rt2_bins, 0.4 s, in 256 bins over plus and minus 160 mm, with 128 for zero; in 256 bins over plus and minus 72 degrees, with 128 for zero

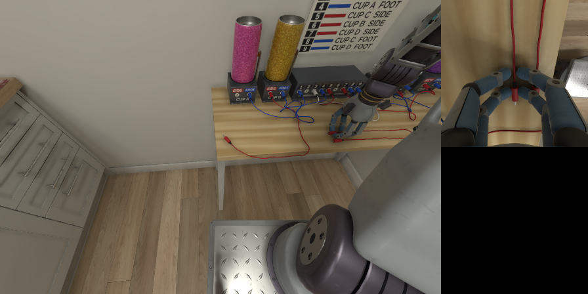R 715 -261 14, 1 0 -100, -100 -10 -1, 8, tips 19 -12 146, 18 12 146, -18 13 146, -18 -13 146. Base. Head 0 55. Camera 303 190 494, 58 0 -82, 0 -100 0

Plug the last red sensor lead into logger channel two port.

0 127 128 127 128 128 128 255 128 142 121 128 108 117 128 108 117 128 147 117 128 128 128 128 128
